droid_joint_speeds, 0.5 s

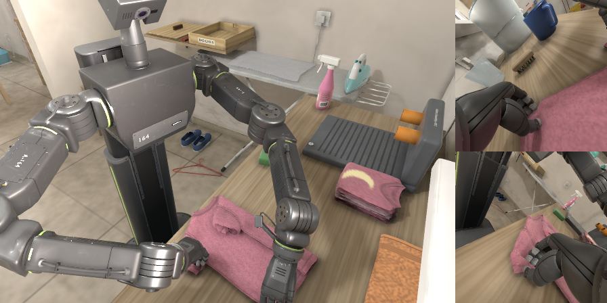R joints 83 54 -99 99 123 -64 -79, 440 -169 12, -1 3 -100, -37 93 3, 8, tips 13 32 102, 18 52 104, 4 54 104, -10 52 103, -23 53 92. L joints 80 0 -91 43 104 -49 -34, 630 -90 13, 0 -1 -100, -37 93 -1, 16, tips 12 -25 104, 18 -53 105, 3 -54 105, -11 -52 103, -24 -54 92. Torso joints 706. Base. Camera 769 -354 647, -56 55 -62, 70 71 0

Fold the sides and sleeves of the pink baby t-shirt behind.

[0.01, 0.00, 0.00, 0.04, -0.03, 0.02, 0.04, 1.00, 0.000, 0.004, 0.000, 0.000, -0.006, -0.001, 0.000, -0.006, 0.000, 0.000, -0.006, 0.000, 0.000, -0.004, 0.000, 0.00, 0.05, -0.01, 0.08, -0.02, 0.01, 0.04, 1.00, 0.003, -0.020, -0.007, 0.000, 0.011, -0.003, 0.000, 0.007, -0.002, 0.000, 0.005, 0.000, 0.000, 0.002, 0.000, 0.001, 0.000, 0.000, 0.000]
